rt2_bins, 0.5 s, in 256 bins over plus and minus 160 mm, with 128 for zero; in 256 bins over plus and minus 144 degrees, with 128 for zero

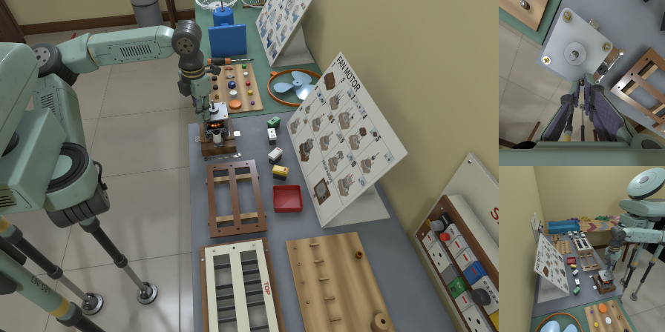R 507 308 132, 0 0 -100, 55 -83 0, 7. Base. Camera 571 -477 770, 6 66 -75, 99 -14 -4

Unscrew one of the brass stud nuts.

0 133 126 128 128 128 184 244 128 128 128
